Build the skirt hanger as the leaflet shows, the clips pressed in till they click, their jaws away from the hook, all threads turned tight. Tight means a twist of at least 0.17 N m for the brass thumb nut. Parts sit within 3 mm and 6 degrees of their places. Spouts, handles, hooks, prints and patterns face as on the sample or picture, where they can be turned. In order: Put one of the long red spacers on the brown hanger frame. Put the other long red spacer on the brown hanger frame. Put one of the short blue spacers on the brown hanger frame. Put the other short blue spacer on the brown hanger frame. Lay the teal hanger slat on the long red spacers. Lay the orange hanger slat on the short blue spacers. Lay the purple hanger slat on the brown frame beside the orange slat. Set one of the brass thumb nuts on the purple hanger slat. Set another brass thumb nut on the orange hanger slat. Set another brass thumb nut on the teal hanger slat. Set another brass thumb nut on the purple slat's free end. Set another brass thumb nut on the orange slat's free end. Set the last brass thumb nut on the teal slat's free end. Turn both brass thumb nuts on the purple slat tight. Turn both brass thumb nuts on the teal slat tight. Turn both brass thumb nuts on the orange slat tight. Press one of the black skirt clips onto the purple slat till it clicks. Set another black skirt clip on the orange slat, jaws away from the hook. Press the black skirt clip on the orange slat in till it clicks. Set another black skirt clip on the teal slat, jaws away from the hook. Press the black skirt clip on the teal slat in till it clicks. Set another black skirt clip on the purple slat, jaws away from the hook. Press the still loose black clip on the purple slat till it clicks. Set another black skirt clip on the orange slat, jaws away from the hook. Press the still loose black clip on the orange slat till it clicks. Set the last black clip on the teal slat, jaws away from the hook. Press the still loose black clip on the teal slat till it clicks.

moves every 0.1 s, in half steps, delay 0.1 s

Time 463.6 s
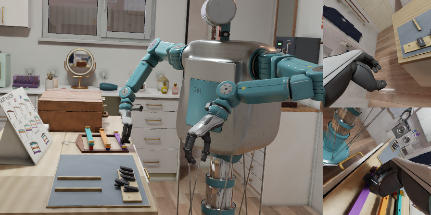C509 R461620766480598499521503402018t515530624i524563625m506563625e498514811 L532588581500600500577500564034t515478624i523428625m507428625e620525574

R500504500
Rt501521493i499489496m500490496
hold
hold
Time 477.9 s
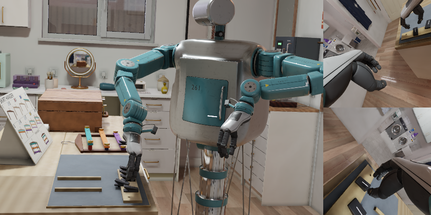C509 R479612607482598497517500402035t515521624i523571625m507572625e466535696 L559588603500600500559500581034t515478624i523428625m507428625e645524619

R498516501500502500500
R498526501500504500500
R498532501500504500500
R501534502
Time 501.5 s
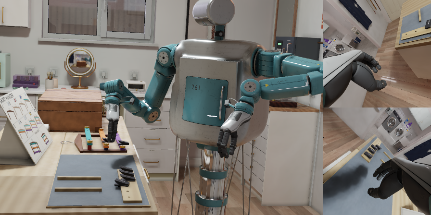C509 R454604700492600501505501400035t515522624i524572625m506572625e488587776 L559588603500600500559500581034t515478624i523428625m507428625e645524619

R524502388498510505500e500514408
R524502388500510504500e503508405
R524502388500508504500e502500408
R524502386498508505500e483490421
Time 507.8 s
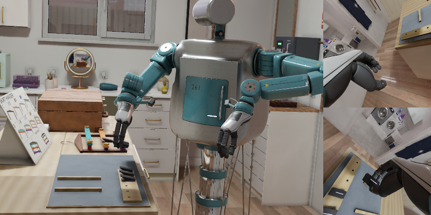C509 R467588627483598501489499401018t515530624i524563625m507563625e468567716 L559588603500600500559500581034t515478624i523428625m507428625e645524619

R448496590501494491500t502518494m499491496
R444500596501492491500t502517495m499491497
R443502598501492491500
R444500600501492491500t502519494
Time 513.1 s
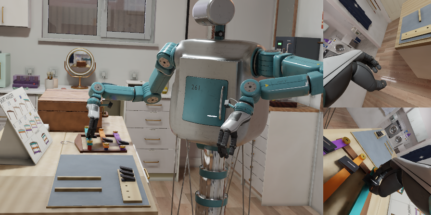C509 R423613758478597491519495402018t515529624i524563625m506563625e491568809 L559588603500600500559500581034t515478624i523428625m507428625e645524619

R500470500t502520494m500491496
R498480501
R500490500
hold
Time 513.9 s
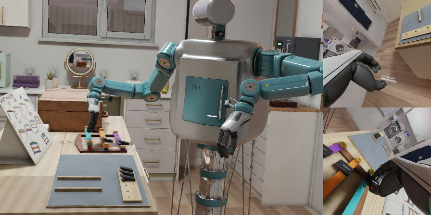C509 R423606758478597491519495402018t515529624i524563625m507563625e490566810 L559588603500600500559500581034t515478624i523428625m507428625e645524619

R500514500501500497500t502519494
R500524500501502497500
R499530498501502497500
R500526500501502497500
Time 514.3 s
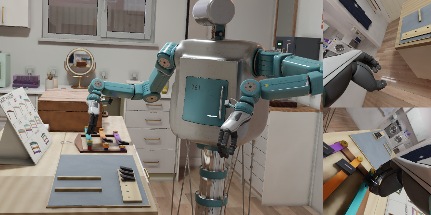C509 R423610758480598492519495402019t515529624i524563625m507563625e490566810 L559588603500600500559500581034t515478624i523428625m507428625e645524619

R500518500
R500514500
R500512500
R500510500t502518495
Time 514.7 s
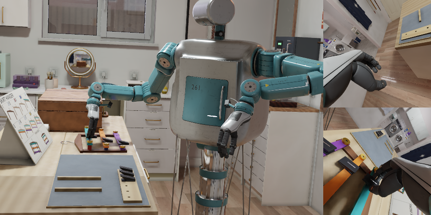C509 R423614758480598492518496402019t515529624i524563625m507563625e490567809 L559588603500600500559500581034t515478624i523428625m507428625e645524619

R500508500
hold
hold
Rt502517495i499492498m499492497
hold
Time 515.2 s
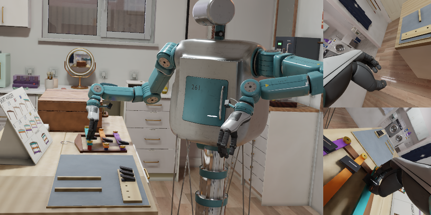C509 R423615758480598492518496402019t515529624i524563625m507563625e491568808 L559588603500600500559500581034t515478624i523428625m507428625e645524619

hold
R500506500t502516495m500493497
R501514502t502515496i499493498
R500520504
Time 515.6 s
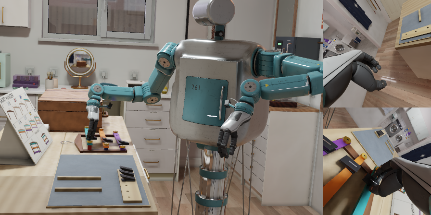C509 R423615758480598492518496402019t515529624i524563626m506563625e491568808 L559588603500600500559500581034t515478624i523428625m507428625e645524619

R500526506t502516495i499492497
R501532508t502517495m499492497
R502538510t502519494i498490497m499491497
R502540510t503525491i498487496m499488495
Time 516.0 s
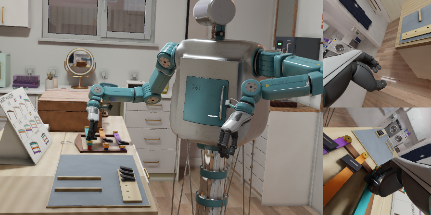C509 R423617758479597491518495402018t515530624i524563625m506563625e491568808 L559588603500600500559500581034t515478624i523428625m507428625e645524619

R500544511t504529489i498485495m499485494
R500544511t504530488i498484495
R494504502500500500500
hold
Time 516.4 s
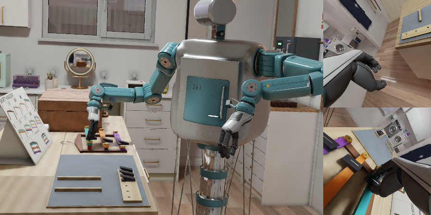C509 R423617758479597490518494402018t514531624i524563625m506564625e491569808 L560588603499600500559500581034t515478624i523428625m507428625e645524619

R494506500500500500500
hold
hold
R501504497503500497500t503523492i498488496m500488495
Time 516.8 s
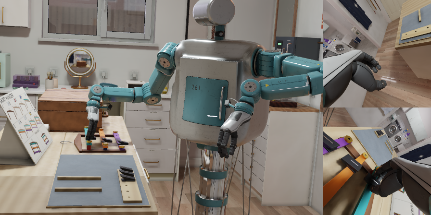C509 R422616759479597490518494402018t514531624i524563625m505564625e491569808 L559588603500600500559500581034t515478624i523428625m507428625e645524619

R505502496505502496500t503517495i499491498m500491497
R505498496t503516495
R504494499502500499500i499492498
R502494499t502516495m500492497
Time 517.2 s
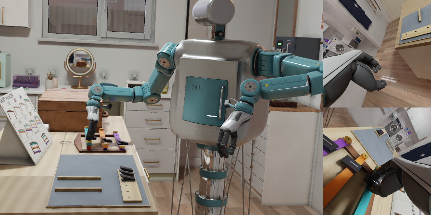C509 R422616758480598493517496402019t514529624i524563626m506563625e491568808 L559588603500600500559500581034t515478624i523428625m507428625e645524619

Rt501515496i499493498m500493498
Rm500493497
Rt501516495i499492497
hold
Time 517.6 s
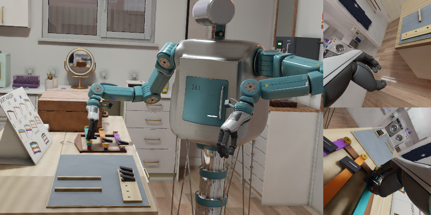C509 R423615758480598493518497402019t514529624i524563626m506564625e491568808 L559588603500600500559500581034t515478624i523428625m507428625e645524619

R500502500t502515496i499493498
R500508500t502518495i499492498m500492497
R500510500t502521493i499491497m500490496
hold
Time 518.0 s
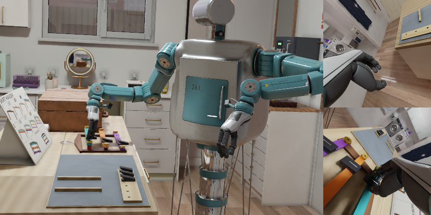C509 R423616758480598493518497402019t514529624i524563625m506563625e491568808 L559588603500600500559500581034t515478624i523428625m507428625e645524619

Rt502519494
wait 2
Rt501510498i499496499m500495499
Rt500501500i500500501m500499500
Rt500499500i500501500m500501500
Rt500499500i500502500m500502500
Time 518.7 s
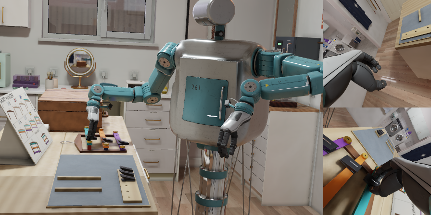C509 R423616758480598493518496402020t514529624i524563626m507564625e491568808 L559588603500600500559500581034t515478624i523428625m507428625e645524619

Rt500498499i500502499m500502499
Rt500498500i500503500m500503500
Rt501494500i500508500m500506500
Rt501495500i500509500
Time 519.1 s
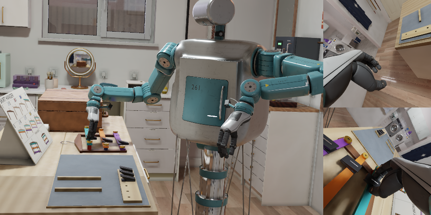C509 R423617758480598493518497402024t514526624i524565625m507566625e491568808 L559588603500600500559500581034t515478624i523428625m507428625e645524619

Ri500508500
Rt501498500i500502500
Ri500499500
Rt502498500i500498500
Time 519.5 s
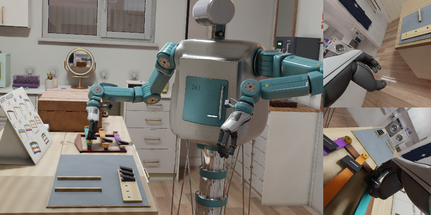C509 R423617758480598493518497402035t514522624i524573625m507571625e491568808 L559588603500600500559500581034t515478624i523428625m507428625e645524619

R500496500t502498501
R500488500
R500478500501500497500t500500501
R499472498t499501500
R500476494502500495500
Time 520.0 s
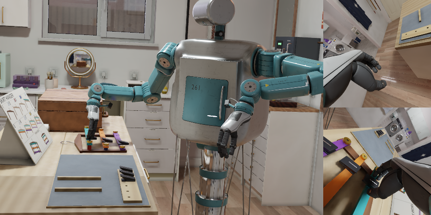C509 R423614758481598493518497402037t516520625i524572625m507571625e490567809 L559588603500600500559500581034t515478624i523428625m507428625e645524619

R503490484504500488500
R502498478507500480500
R501502474509500478500t500501500
R500502478507500480500
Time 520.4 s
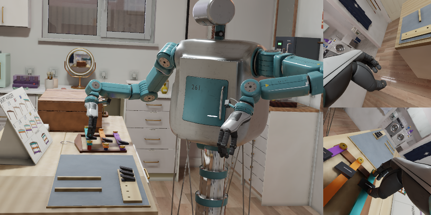C509 R423611756487599496517498402036t515521625i524572625m507571625e485565808 L559588603500600500559500581034t515478624i523428625m507428625e645524619

R501502485505500485500
R501500491
R501500497501500497500
hold
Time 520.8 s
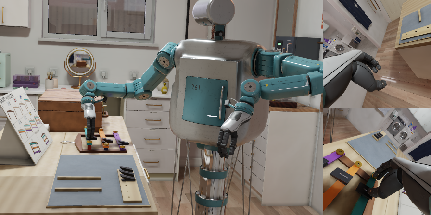C509 R424612752500600501517501401035t515522625i524572625m507571625e479564806 L559588603500600500559500581034t515478624i523428625m507428625e645524619

R500500500
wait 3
R498506501
R497514499
R499516498
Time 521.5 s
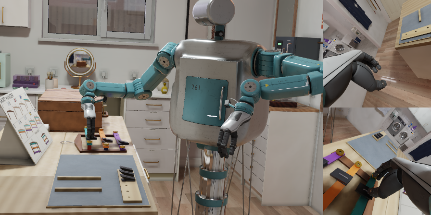C509 R424612752500600501517501402035t515522625i524572625m507571625e479564806 L559588603500600500559500581034t515478624i523428625m507428625e645524619

R500518500
R499522503
R500528504
R500534504t500501500
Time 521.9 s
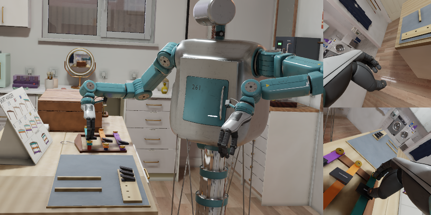C509 R424613752499600502517502402036t515521625i524572625m507571625e479564806 L559588603500600500559500581034t515478624i523428625m507428625e645524619

R500542506
R498546507
R498550507496498495500
R494506500500500500500t499499501i500501500m500502500
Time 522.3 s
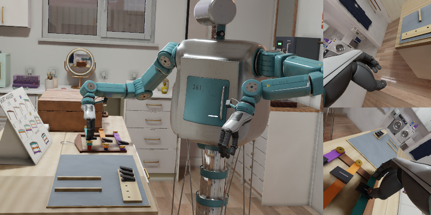C509 R424613752498600503517503401035t516522624i524572625m507571625e479564806 L560588603499600500559500581034t515478624i523428625m507428625e645524619

R494504500
R493504498495500498500t498497501
hold
Rt496497501
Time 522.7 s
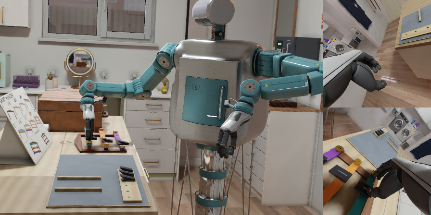C509 R423613752497600504517505402036t518522624i524573625m507573625e478563806 L559588603500600500559500581034t515478624i523428625m507428625e645524619

Rt496498500
R499504503t496498500
hold
R501502502t496497500
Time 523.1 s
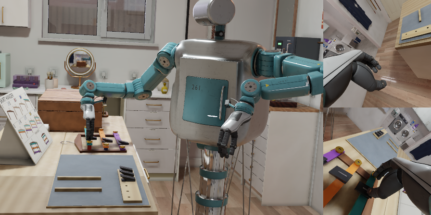C509 R423613752498600503517504402037t516521624i524573625m507573625e479564806 L559588603500600500559500581034t515478624i523428625m507428625e645524619

R501508502497500499500
R501518504494498496500
R501520504494498496500
R501510502
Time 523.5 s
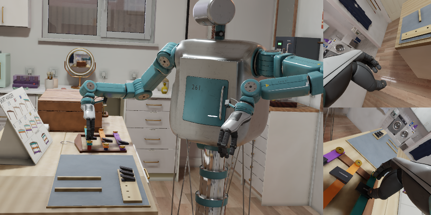C509 R423613752499600502517502402038t514521624i524573625m507573625e479564806 L559588603500600500559500581034t515478624i523428625m507428625e645524619

R500502500497500497500
R498492501t500498501
R500488500t500498501
R502490499t501500500
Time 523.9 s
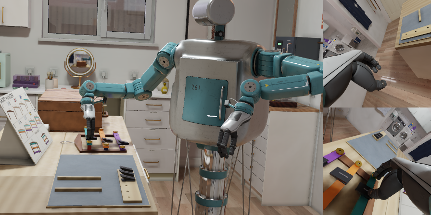C509 R424612752500600500517500402039t513519624i524573625m507573625e479564806 L559588603500600500559500581034t515478624i523428625m507428625e645524619

Rt502502500
hold
hold
Rt501503500i500499500m499499500
Rt501508499i500497500m499496499
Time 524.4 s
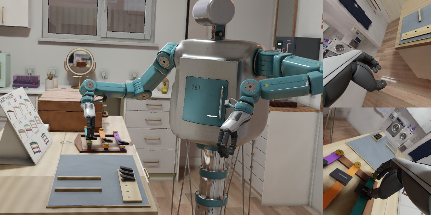C509 R424611752500600500518499402038t515520625i524573625m507573625e479564806 L559588603500600500559500581034t515478624i523428625m507428625e645524619

Rt501503499i500499500m500498500
R498498501t500499500
R500490500
R501482497m500501500
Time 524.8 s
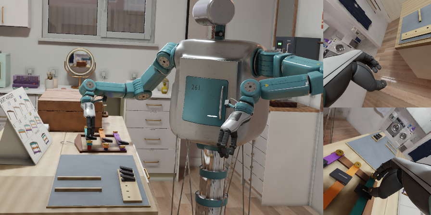C509 R424611752500600499518499402033t515523624i524572625m507571625e479564806 L559588603500600500559500581034t515478624i523428625m507428625e645524619

R506478487
R510478475
R519484454499500503500
R529494434500500504500
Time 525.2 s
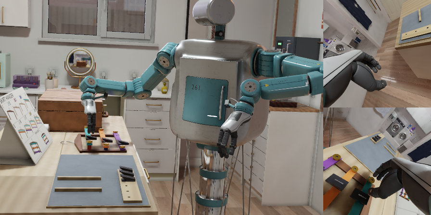C509 R425606748500600500518500402035t515522624i524572625m506572625e478563807 L559588603500600500559500581034t515478624i523428625m507428625e645524619

R539500415500500504500
R543500403500500504500
R545498398498500505500
R544498396
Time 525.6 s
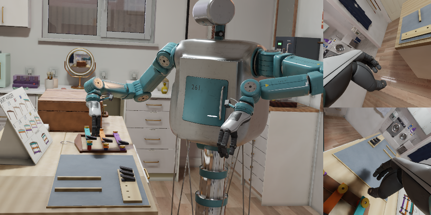C509 R433606730496600500518500402035t515522624i524572625m506572625e478566804 L559588603500600500559500581034t515478624i523428625m507428625e645524619

R546500395497500503500
R547500397498500505500
R547500397498500505500
R545498398498500505500e482534430
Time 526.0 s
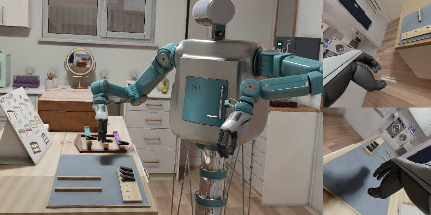C509 R443606709493600499518500402035t515522624i524572625m506572625e473569795 L559588603500600500559500581034t515478624i523428625m507428625e645524619

R544498396e489538419
R546500395498500505500e493538413
R544500396498500505500e498534409
R545500398498500505500e505532404
